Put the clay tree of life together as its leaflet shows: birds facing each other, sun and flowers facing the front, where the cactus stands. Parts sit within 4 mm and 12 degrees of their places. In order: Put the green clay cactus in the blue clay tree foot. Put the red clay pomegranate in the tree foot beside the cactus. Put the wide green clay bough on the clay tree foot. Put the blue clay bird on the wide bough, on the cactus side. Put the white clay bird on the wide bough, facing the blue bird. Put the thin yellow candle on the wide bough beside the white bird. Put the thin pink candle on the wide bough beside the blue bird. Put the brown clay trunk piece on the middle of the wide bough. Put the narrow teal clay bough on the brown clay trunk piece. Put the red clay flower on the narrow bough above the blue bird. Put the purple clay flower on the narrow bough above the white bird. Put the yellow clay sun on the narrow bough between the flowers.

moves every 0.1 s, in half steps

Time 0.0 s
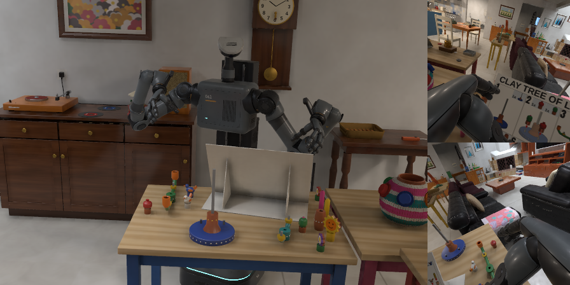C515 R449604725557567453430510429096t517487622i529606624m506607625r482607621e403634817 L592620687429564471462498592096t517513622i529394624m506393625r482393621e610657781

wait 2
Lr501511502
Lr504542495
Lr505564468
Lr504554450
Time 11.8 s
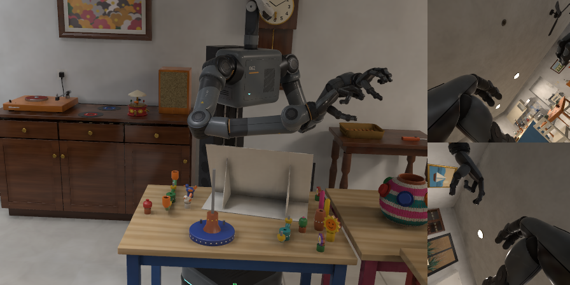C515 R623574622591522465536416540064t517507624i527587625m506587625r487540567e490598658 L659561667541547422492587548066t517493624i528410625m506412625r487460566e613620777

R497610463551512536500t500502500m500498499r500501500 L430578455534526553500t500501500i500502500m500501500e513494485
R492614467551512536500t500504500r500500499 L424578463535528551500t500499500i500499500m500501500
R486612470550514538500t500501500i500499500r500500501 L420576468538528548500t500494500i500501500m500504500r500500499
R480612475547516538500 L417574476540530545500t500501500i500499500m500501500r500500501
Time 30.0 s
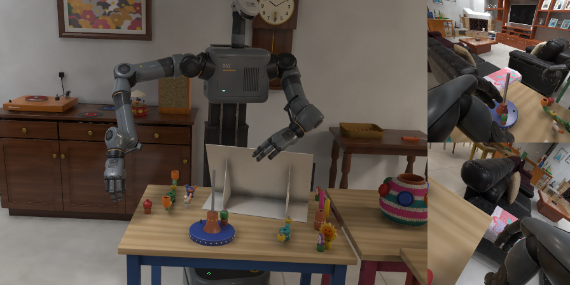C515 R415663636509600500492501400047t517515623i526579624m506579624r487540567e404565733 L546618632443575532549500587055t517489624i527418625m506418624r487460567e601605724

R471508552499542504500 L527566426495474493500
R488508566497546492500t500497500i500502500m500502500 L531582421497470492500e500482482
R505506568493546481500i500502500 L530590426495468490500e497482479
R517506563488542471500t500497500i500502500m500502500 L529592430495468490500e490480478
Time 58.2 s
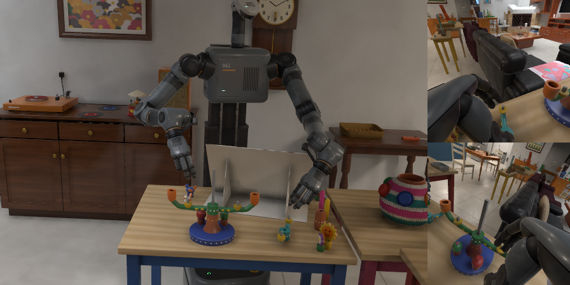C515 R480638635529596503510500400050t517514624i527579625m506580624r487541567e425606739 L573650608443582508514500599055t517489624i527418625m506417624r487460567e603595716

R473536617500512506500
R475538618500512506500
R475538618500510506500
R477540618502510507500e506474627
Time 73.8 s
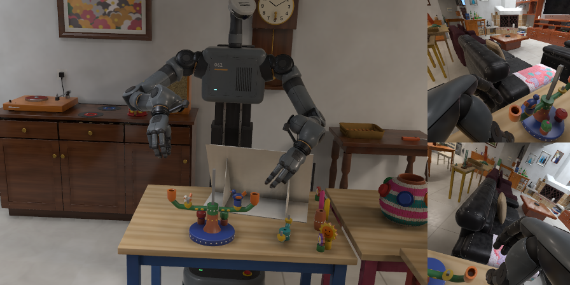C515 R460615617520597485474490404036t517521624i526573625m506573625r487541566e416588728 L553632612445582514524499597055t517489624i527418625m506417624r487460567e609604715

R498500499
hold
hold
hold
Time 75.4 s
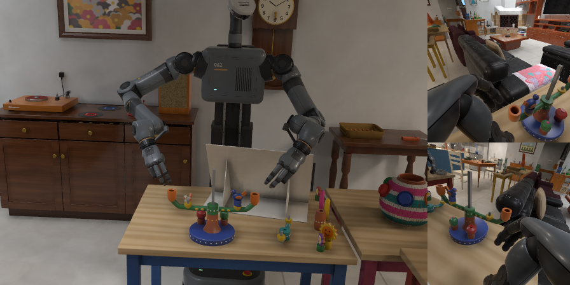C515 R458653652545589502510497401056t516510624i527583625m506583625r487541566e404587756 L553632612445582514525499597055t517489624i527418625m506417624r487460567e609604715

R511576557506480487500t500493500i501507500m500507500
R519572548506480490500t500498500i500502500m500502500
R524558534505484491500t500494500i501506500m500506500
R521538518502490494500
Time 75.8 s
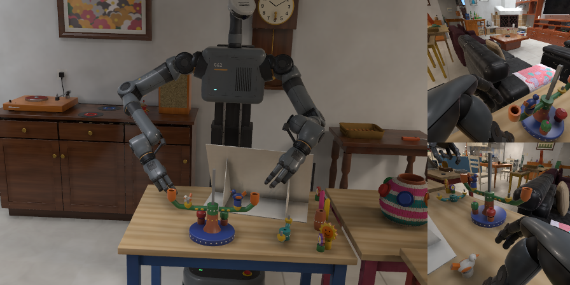C515 R462667662551585512524499403066t516506624i527588625m506588625r487541566e405588756 L553632612445582514525499597055t517489624i527418625m506417624r487460567e609604715

R512518508503494497500
hold
R500498500
hold
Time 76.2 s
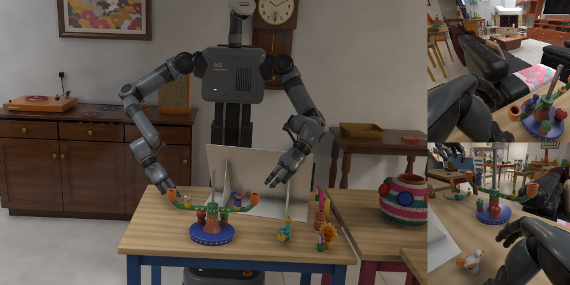C515 R463669663552584514526500403073t516503624i528591625m506591625r487541566e406590755 L553632612445582514525499597055t517489624i527418625m506417624r487460567e609604715

R502502501
R510512504
R523524507500502500500
R532532509t501503500m500499500
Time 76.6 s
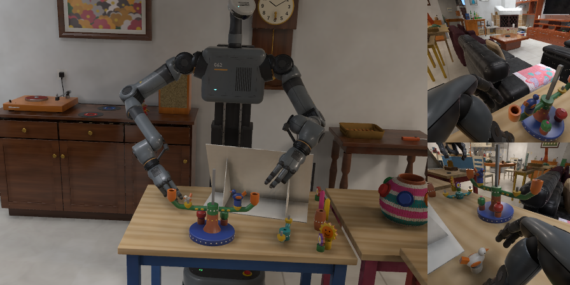C515 R467673664552584514525500403073t516503624i528591625m506591625r487541566e407591755 L553632612445582514525499597055t517489624i527418625m506417624r487460567e609604715

R536538510t501508500i500498500m500496499r500500498
R536536510500502500500t500502500i500497500m500497500r500499500
R532532509t500502500m500496500
R528528508i500497500
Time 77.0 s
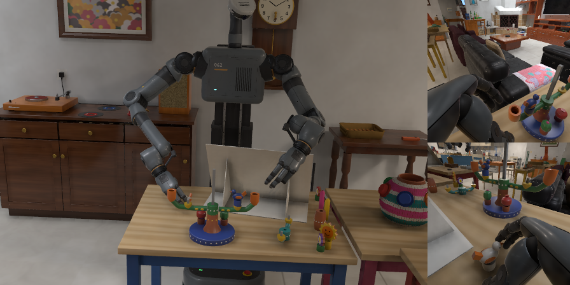C515 R474680666553584514525500403065t517507624i527589625m506587625r487540566e411597755 L553632612445582514525499597055t517489624i527418625m506417624r487460567e609604715

R523524507i500502500m500499500r500500501
R513514503t500506500i500499500m500497500r500501500
Rt500500499m500499500
Rt500502500i500500499m500498500
Rt500497500i500498500m500501500
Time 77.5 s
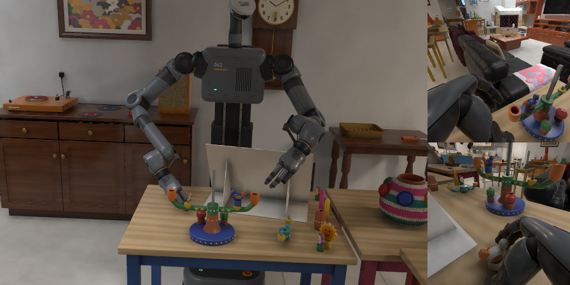C515 R476683667553584513525500403062t517509623i527588625m506586625r487541566e413600755 L553632612445582514525499597055t517489624i527418625m506417624r487460567e609604715

Rt500503500i500499500m500497500r500500501
Rt500509500i499493500m500492500
Rt500512500i499489500m500488500
Rt500510500i499489500m500489500
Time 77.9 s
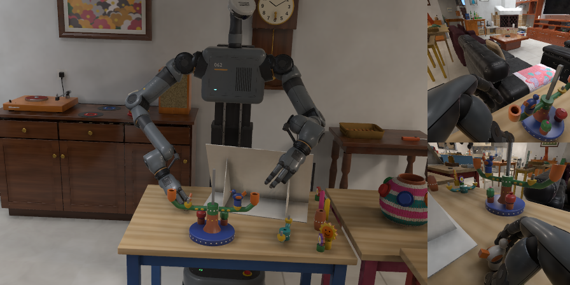C515 R476683667553584513525500403045t517517624i527580625m506577625r487541567e413600755 L553632612445582514525499597055t517489624i527418625m506417624r487460567e609604715

Rt500503500i499494500m500495500
Rt500502500i499495500m500497500
Rt500500499i500498500
Rt501509499i500494499m500494499r500500498
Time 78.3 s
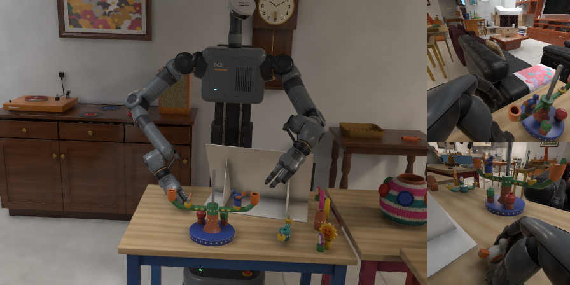C515 R476683667553584513525500403037t517520623i526574625m506573625r487541567e413600755 L553632612445582514525499597055t517489624i527418625m506417624r487460567e609604715

Rt501518496i499490498m500490497r500500497
Rt501518496i499490498m500490497
R502500501t499497501i500500501m500500501r500500501
hold
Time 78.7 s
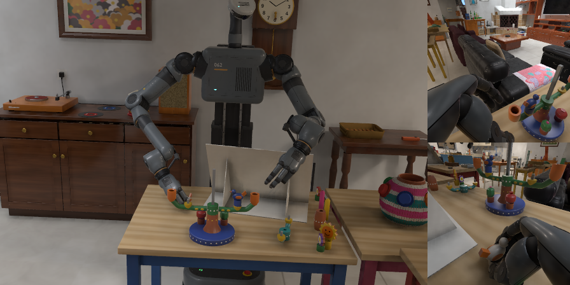C515 R476683667553584513525500403023t517529622i526570625m506567623r487541565e413600755 L553632612445582514525499597055t517489624i527418625m506417624r487460567e609604715

Rt501506499i500495499m500497500r500500501
Rt502523493i499487496m500489496r500500497
Rt504533487i499482494m500484493r500500497
Rt503523492i499487496m500489496r500500497
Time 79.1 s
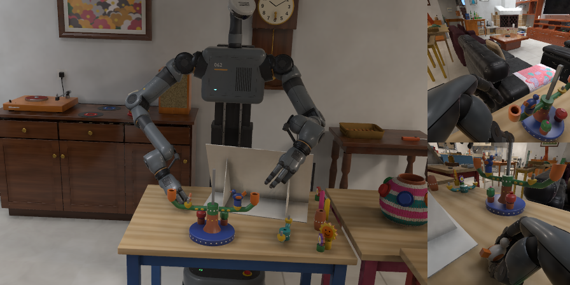C515 R476683667553584513525500403019t516531622i525567624m506565623r487541563e413600755 L553632612445582514525499597055t517489624i527418625m506417624r487460567e609604715

Rt503519494i499488497m500490497r500500497
Rt503519494m500489496
Rt503521493r500500497
Ri499487496r500500497
Rt503522492m500489495
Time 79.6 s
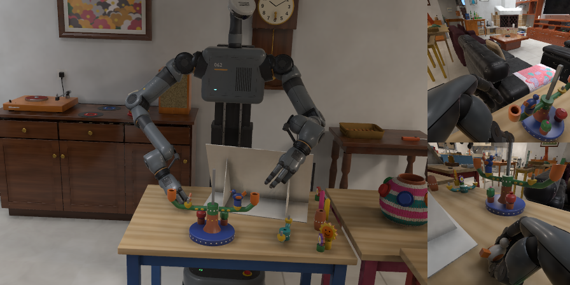C515 R476683667553584513525500403019t517531622i525567624m506565624r487541560e413600755 L553632612445582514525499597055t517489624i527418625m506417624r487460567e609604715

R500498500t503523492i499486496m500488495r500501498
R500486500t503524491r500501498
R500470500500498500500t504524491
R499458502500484500500t504525490m500487494r500501499
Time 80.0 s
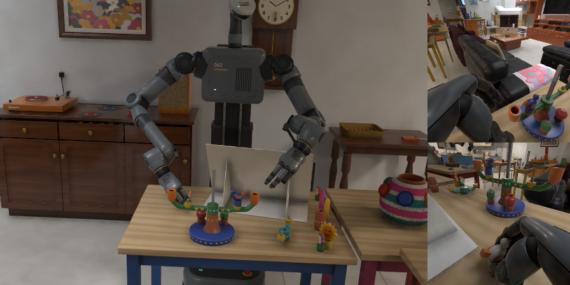C515 R476680667552584514525500403019t516531622i525567624m506565624r487542557e412599756 L553632612445582515525499597055t517489624i527418625m506417624r487460567e609604715

R498456506500468500500t504527489i499484495m500486494r500501499
R494462513500456500500t505528488m500485493
R490474523500448500500i499483494
R489484531500444500500
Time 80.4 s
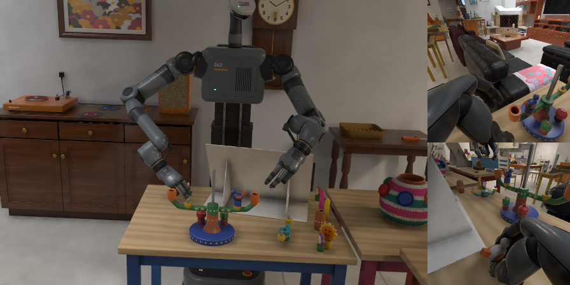C515 R475673670546584528552500414018t517532622i525567624m506565624r486543556e408592750 L553632612445582514525499597055t517489624i527418625m506417624r487460567e609604715

R488492535500444500500
R488500535501444498500
R487506534501442498500
R487512534500442500500
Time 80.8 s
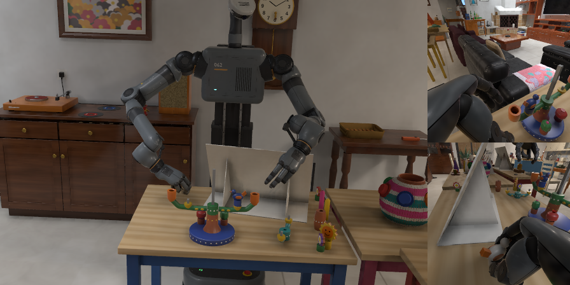C515 R471672679531584544582500442018t517532622i525567624m506565624r486543556e411593744 L553632612445582514525499597055t517489624i527418625m506417624r487460567e609604715

R490516533500444500500
R492522530502444501500
R493526526502446501500
R497528519502452501500e534508455
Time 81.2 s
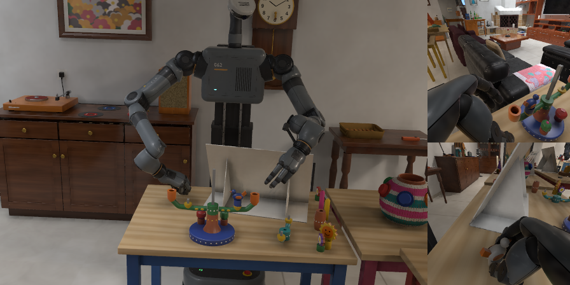C515 R469677685511584553598500479018t517532622i525567624m506565624r486543556e417595736 L553632612445582514525499597055t517489624i527418625m506417624r487460567e609604715

R499526510500462500500e531506461
R499514504500478500500
R500504503
hold
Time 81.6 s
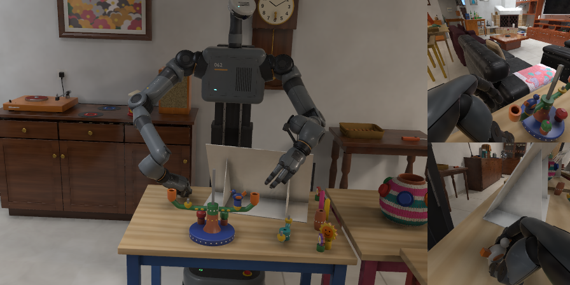C515 R468680687502584554600500497018t517532622i525567624m506565624r486543556e421596730 L553633612445582514524499597055t517489624i527418625m506417624r487460567e609604715

hold
R500500500499500502500
R498504499496500499500
R497508500491500495500
